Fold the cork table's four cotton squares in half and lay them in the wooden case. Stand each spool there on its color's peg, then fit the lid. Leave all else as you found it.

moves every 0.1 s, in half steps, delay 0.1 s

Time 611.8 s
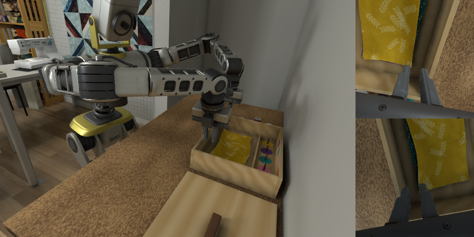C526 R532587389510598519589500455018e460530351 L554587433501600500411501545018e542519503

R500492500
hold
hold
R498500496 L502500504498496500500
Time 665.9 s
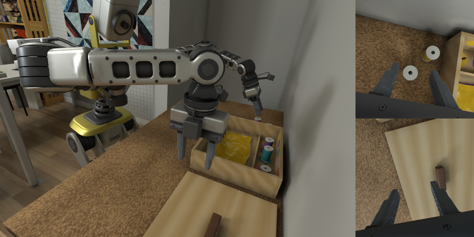C526 R513571337500600500589500455055e441522339 L601589452542588479455500411053e538530523

L502520504
L500512502
L500504500
hold
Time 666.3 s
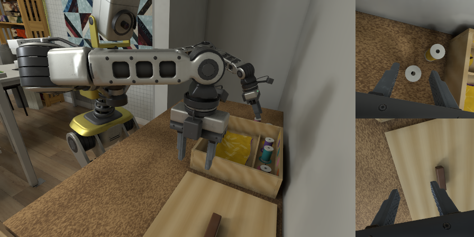C526 R513571337500600500589500455055e441522339 L601593453542588479455500411053e538532524

hold
L500502500500500502500
L500506500
L500510500
L500512500
L500512500
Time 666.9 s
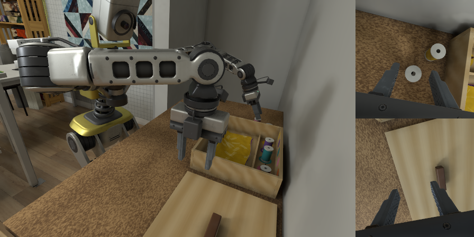C526 R513571337500600500589500455055e441522339 L601594453542588479455499411053e539532523

L500512500
L500512500
L500512500
L500512500
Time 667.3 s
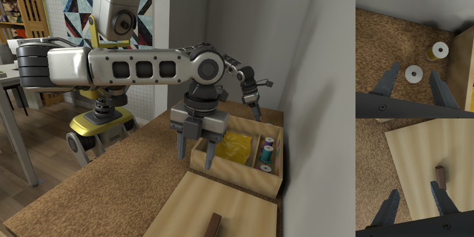C526 R513571337500600500589500455055e441522339 L601596453542588479455500411053e539533523

L500512498
L500512498
L502510500
L502510502
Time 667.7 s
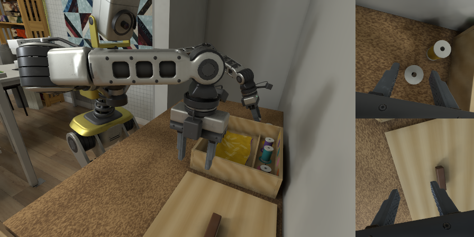C526 R513571337500600500589500455055e441522339 L601599453542588479455499411053e539533523

L500512500
L500512500
L500512500
L500510500
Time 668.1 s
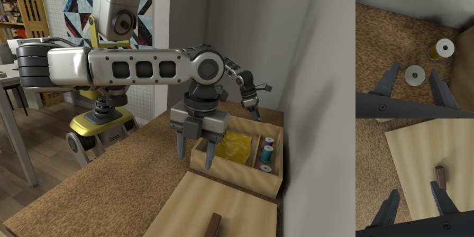C526 R513571337500600500589500455055e441522339 L602602453542588479455500411053e539534522

L500508500
hold
hold
hold
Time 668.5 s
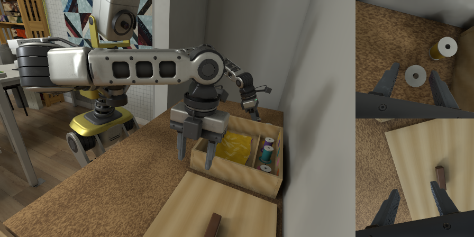C526 R513571337500600500589500455055e441522339 L602603453542588479455500411053e540535522

L500500500500498500494
hold
L500500500500500500494
hold
